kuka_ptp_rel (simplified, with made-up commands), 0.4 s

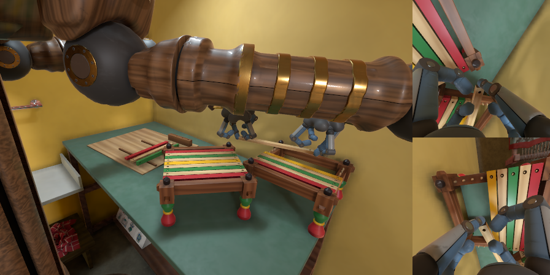R joints 76 87 -89 97 85 -84 -95, 673 -557 207, 13 1 -99, -43 90 -5, 15, tips 0 -1 179, 34 0 132, 0 34 132, -34 0 132. L joints -7 95 -100 85 77 -84 -24, 651 -252 206, 32 4 -95, 43 88 18, 16, tips 0 1 179, 34 0 132, 0 -34 132, -34 0 132. Torso joints 306. Base. Camera -127 -552 517, 80 47 -37, 52 -85 3

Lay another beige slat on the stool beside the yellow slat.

R: PTP_REL {A1 4.32, A2 -0.40, A3 -0.19, A4 -5.59, A5 -0.82, A6 0.28, A7 2.53}
R: GRIP(0.1)
L: PTP_REL {A1 -11.04, A2 -3.14, A3 1.06, A4 -21.32, A5 0.12, A6 4.96, A7 -22.25}
L: GRIP(0.5)
SET_torso({t1 2.8})
